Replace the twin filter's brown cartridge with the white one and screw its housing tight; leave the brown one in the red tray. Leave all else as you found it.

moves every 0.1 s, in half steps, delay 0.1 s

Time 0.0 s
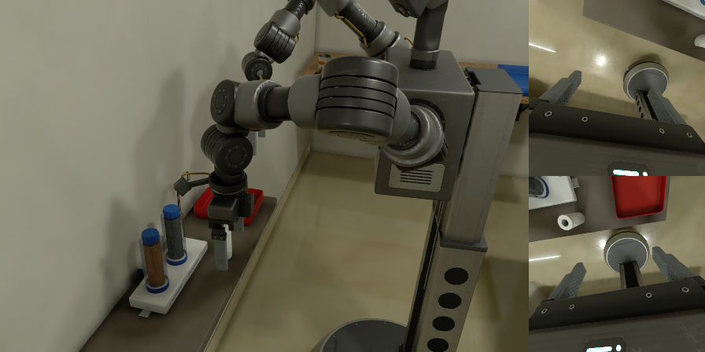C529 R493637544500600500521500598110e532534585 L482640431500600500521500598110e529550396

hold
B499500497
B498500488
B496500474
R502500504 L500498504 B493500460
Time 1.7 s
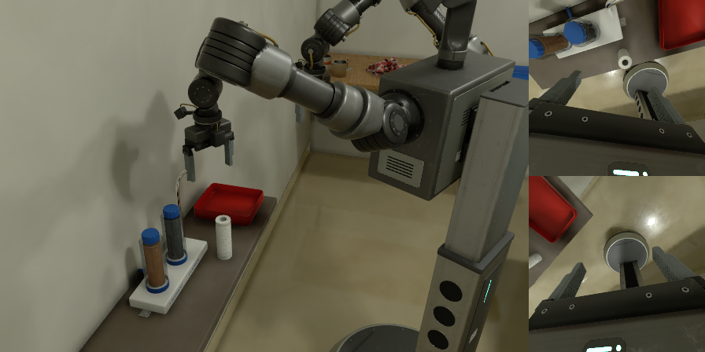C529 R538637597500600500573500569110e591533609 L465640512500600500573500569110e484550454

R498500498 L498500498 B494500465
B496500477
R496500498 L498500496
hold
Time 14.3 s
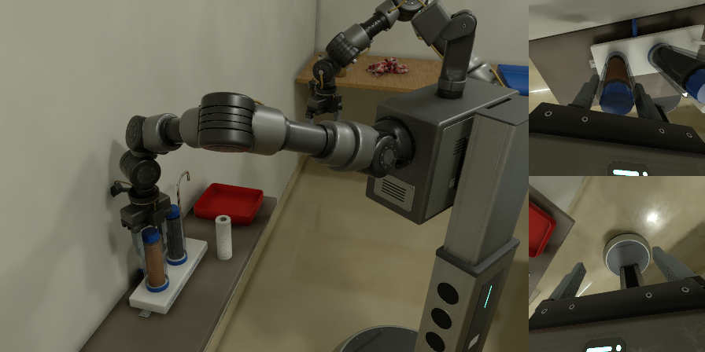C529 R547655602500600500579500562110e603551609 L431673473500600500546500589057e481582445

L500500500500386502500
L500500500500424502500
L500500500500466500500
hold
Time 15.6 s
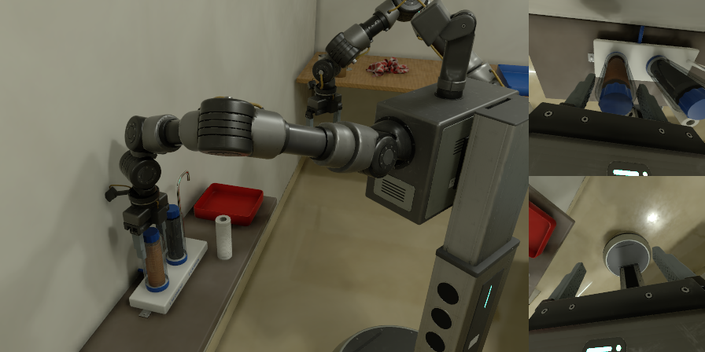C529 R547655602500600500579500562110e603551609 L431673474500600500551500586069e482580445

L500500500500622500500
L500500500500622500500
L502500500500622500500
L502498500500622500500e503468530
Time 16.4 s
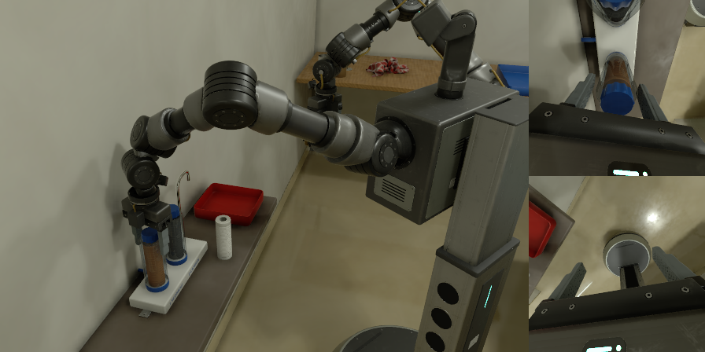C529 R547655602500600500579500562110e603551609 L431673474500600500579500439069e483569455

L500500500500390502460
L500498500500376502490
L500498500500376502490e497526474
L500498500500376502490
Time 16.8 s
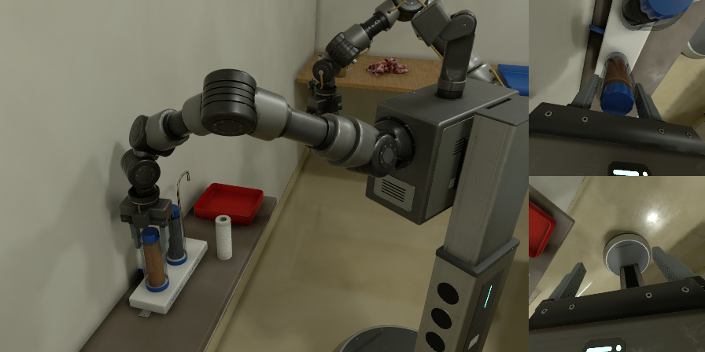C529 R547655602500600500579500562110e603551609 L431673474500600500600500494058e482573451

L500498500500376502500
L500498500500378502500
L502498500500378502500
L502498500500378502500e498528482
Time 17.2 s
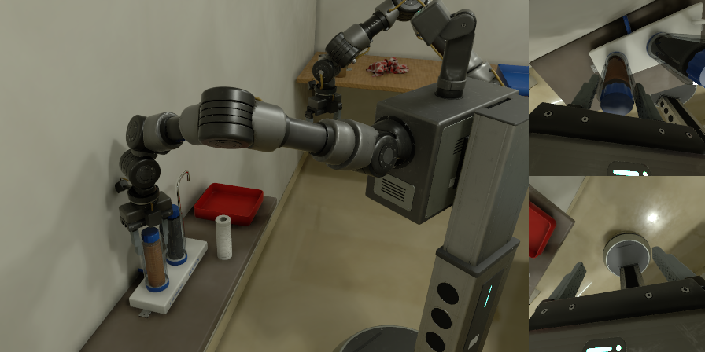C529 R547655602500600500579500562110e603551609 L431673473501600500564500577057e481580445

L502498500500378502500
L502498500500394502511
L502500500500470502500
L502500500500558502500
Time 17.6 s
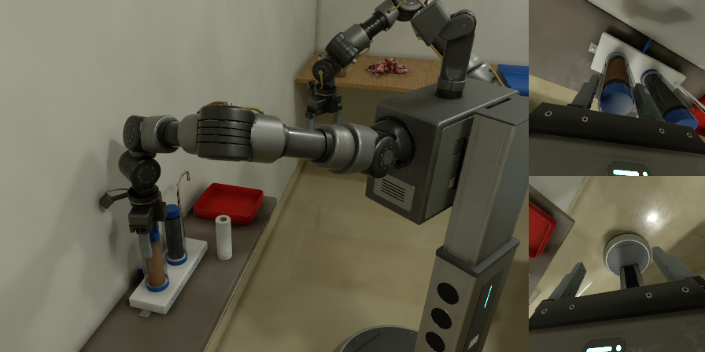C529 R547655602500600500579500562110e603551609 L430672473500600500493500600065e481585443

L502498500500610500500
L500498502500620500500e504464520
L500500502500622500500
L500500500500622502500
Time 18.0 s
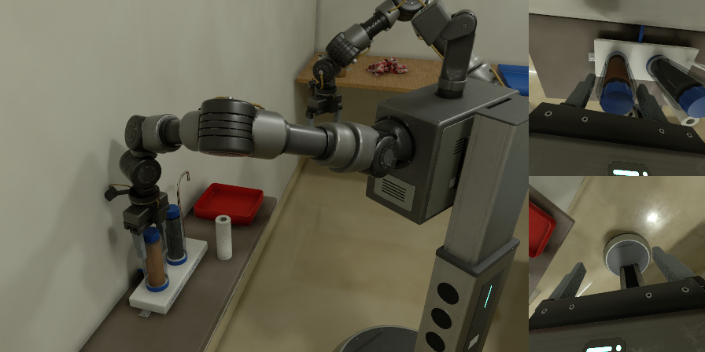C529 R547655602500600500579500562110e603551609 L431672473500600500560500580068e482578446

L502500500500622500500
L500498500500622500500
L500498500500622500500
L500498500500622500500e505468527
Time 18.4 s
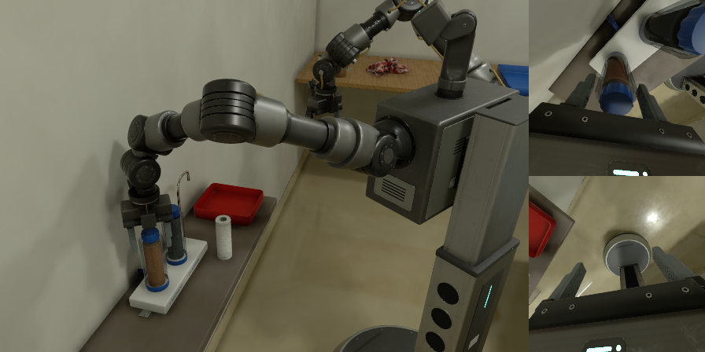C529 R547655602500600500579500562110e603551609 L431672474500600500598500520068e482575449

L502498500500622500500
L500500500500608500460
L500500500502530500460
L500500500500442500460
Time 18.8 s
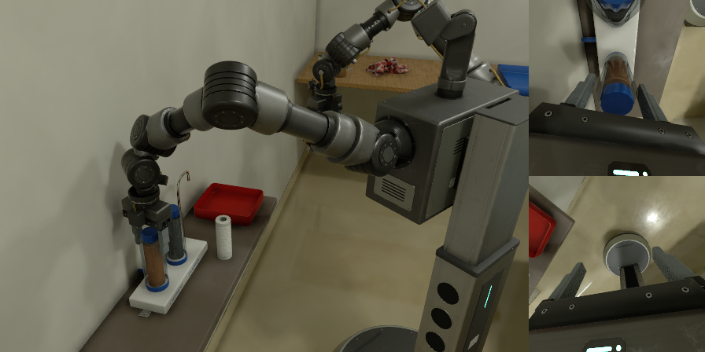C529 R547655602500600500579500562110e603551609 L431672474500600500579499438060e483569455

L500498500500388502490
L500498500500378502490e499524474
L500498500500376500490
L500498500500378502500
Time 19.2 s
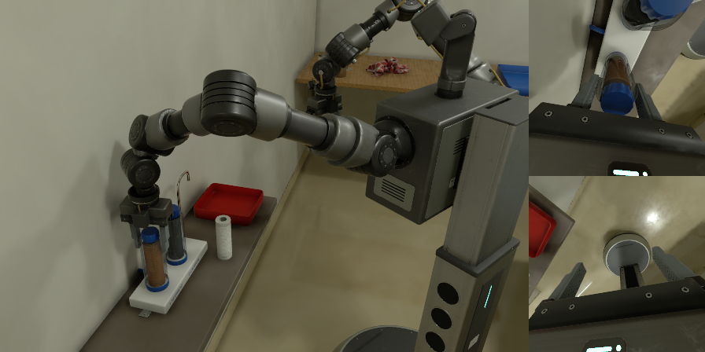C529 R547655602500600500579500562110e603551609 L431672474500600500600500505058e482574450

L500498500500378502500
L500498500500378502500
L502498500500376502500e498528480
L502500500500378502500
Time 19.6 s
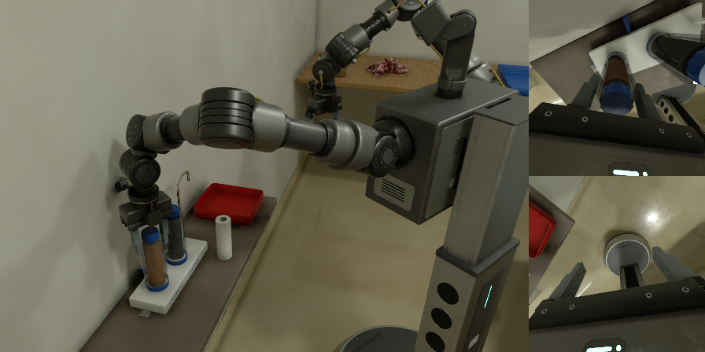C529 R547655602500600500579500562110e603551609 L431672473501600500564500577058e482580445

L502500500500378502500
L502500500500386502500
L502500500500424502500
hold
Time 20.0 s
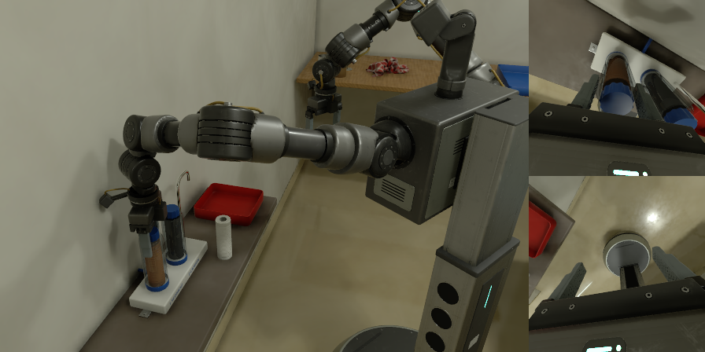C529 R547655602500600500579500562110e603551609 L431672473500600500497500600058e481584443

hold
hold
L502500500500546500511
L502500500500594500500
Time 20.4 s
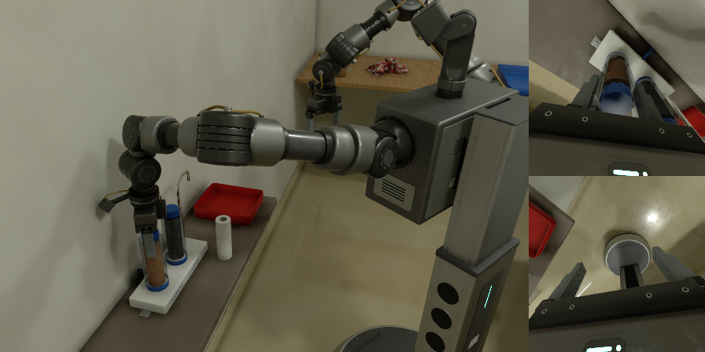C529 R547655602500600500579500562110e603551609 L431672473500600500483500598058e481585442

L502500500500622502500e504464517
L500498502500624502500
L500498500500622500500
L500500500500622500500
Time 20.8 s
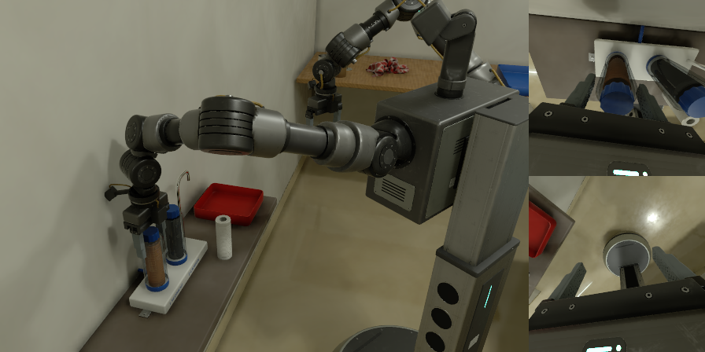C529 R547655602500600500579500562110e603551609 L431672474500600500560500580069e482578446

L500500500500622500500
L500498500500624500500
L502498500500622500500
L502498500500622500500
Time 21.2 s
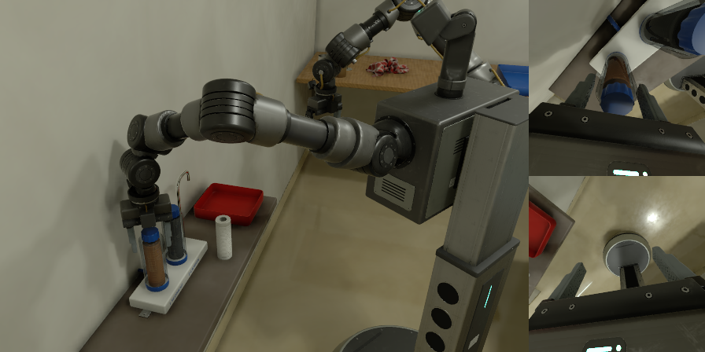C529 R547655602500600500579500562110e603551609 L431672473500600500600500509069e482573450

L502500500502622500500e505470529
L500500500500606500460
L500498500500530502460
L500498502500442502460
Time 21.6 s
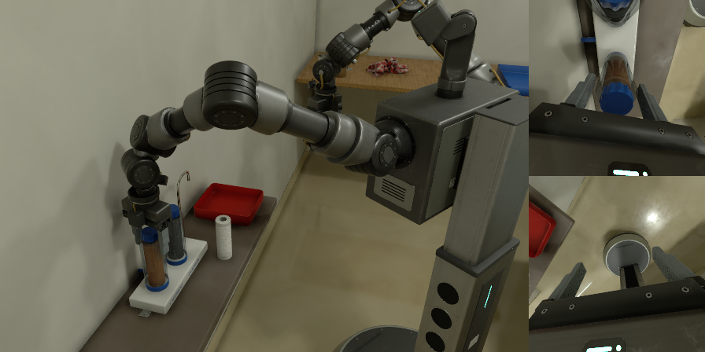C529 R547655602500600500579500562110e603551609 L431672473500600500579499439059e483568455

L500498500502390500490
L500498500502378500490
L500498500500376500490
L500498500500378500500
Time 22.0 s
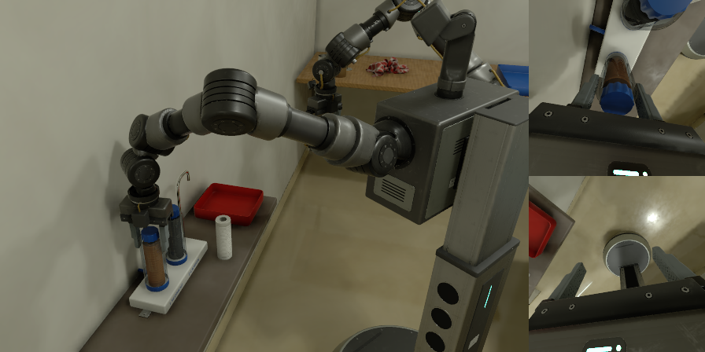C529 R547655602500600500579500562110e603551609 L431672473500600500600500494057e483572451

L500498500500378502500e498526478
L500498500500378502500
L500498500500378502500
L502498500500376502500
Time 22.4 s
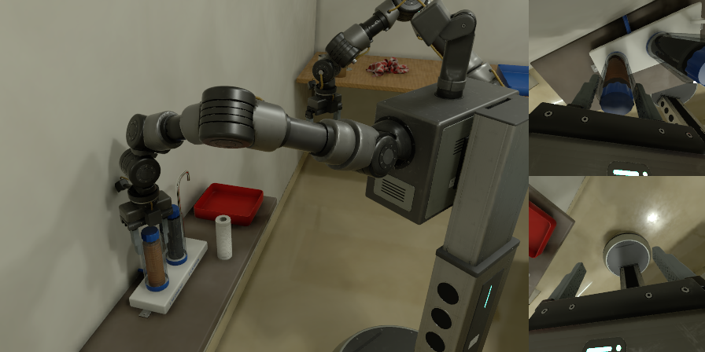C529 R547655602500600500579500562110e603551609 L431672473500600500572500570057e482578446

L502498500500378502500
L502498500500392502512
L502500500500470502500
L502500502500556502500e501482510
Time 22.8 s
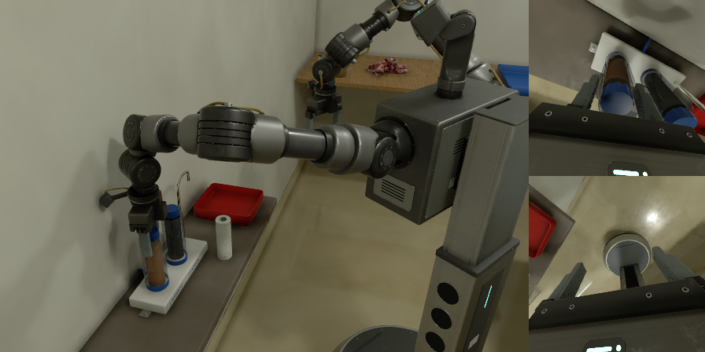C529 R547655602500600500579500562110e603551609 L431672473500600500493500600067e481585442

L500500502500610500500
L500498500500622500500
L500500500500624500500
L500498500500622500500
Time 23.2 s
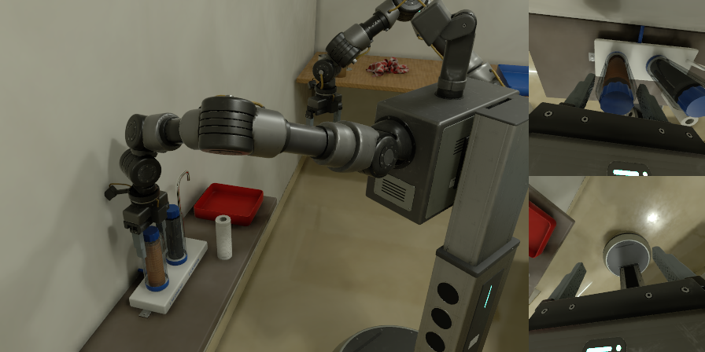C529 R547655602500600500579500562110e603551609 L431672474500600500551500586069e482580445

L500498500500622500500
L500498500500622500500e506466525
L502500500500624500500
L502500500500622500500
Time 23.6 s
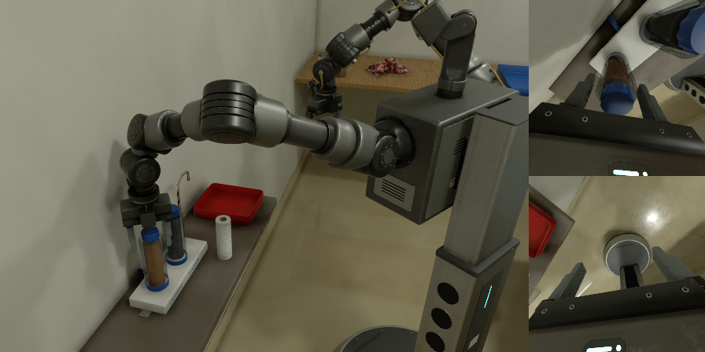C529 R547655602500600500579500562110e603551609 L431672474500600500598500520069e482574449

L502500500500622500500
L500498500500606500460
L500498500500530500460
L500498500500444502460
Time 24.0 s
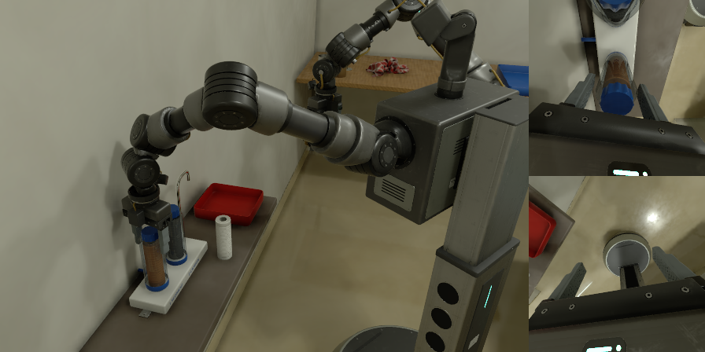C529 R547655602500600500579500562110e603551609 L431672474501600500582499443069e483569454

L500500500502390502460e499522474
L500500500502376500490
L500500500500376500490
L500500500500376500490
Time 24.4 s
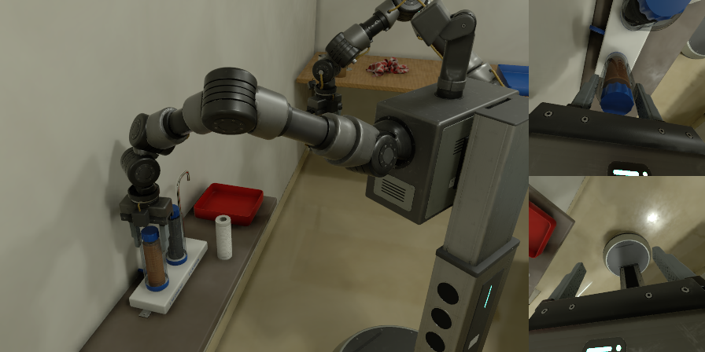C529 R547655602500600500579500562110e603551609 L431672474500600500600500504057e482574450

L500500500500376500500
L502500500500378502500
L502500500500378502500
L502500500500378502500
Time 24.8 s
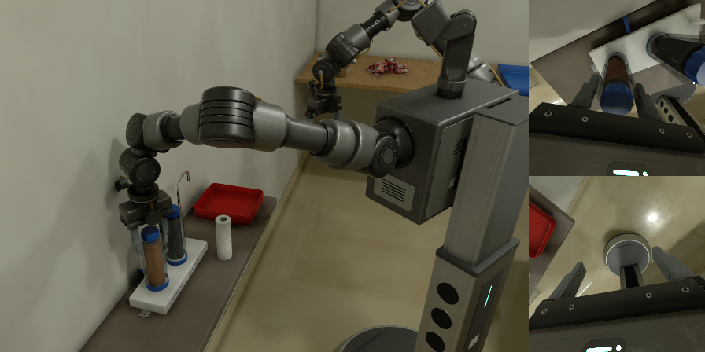C529 R547655602500600500579500562110e603551609 L430672474500600500563500577057e482580445

L502500500500378502500e498526484
L502500500500386502500
L502500500500424500500
hold
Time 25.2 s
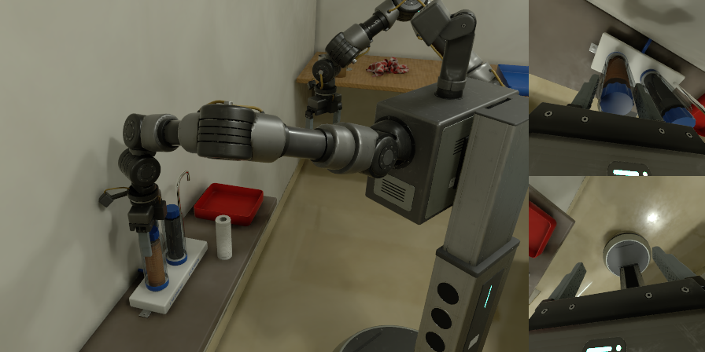C529 R547655602500600500579500562110e603551609 L430671473500600500489500599057e481585443

hold
L504500500500500500500
hold
hold
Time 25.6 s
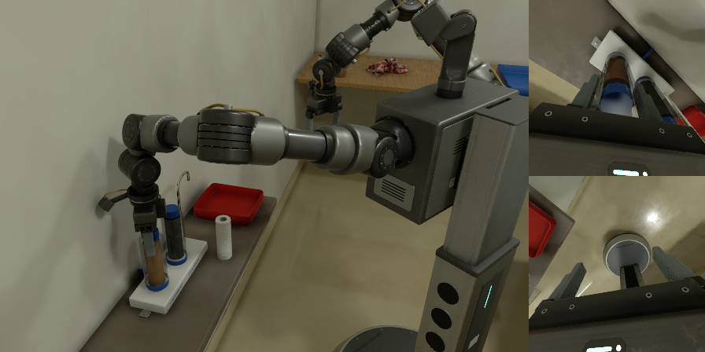C529 R547655602500600500579500562110e603551609 L430671473500600500482500598057e481585443

hold
L502498500500500500500
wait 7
L502500500500548500512
L502500500500594500500
L504500500500622500500
